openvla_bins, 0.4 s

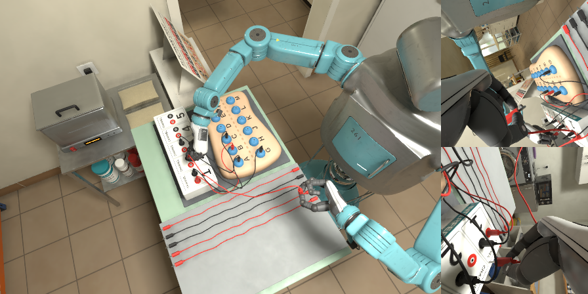R -112 36 963, -54 54 65, 25 84 -49, 0, tips 14 34 124, 18 55 126, 6 45 63. L 230 131 784, -85 -2 52, -29 85 -44, 2, tips 18 -34 107, 19 -56 108, 7 -45 63. Base. Camera 1896, -3 -45 -89

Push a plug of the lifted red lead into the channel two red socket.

126 136 147 128 128 128 0 128 128 128 128 128 128 128 128 128 128 132 144 129 129 133 2 128 128 128 128 128 128 128 128 128 128 128 128
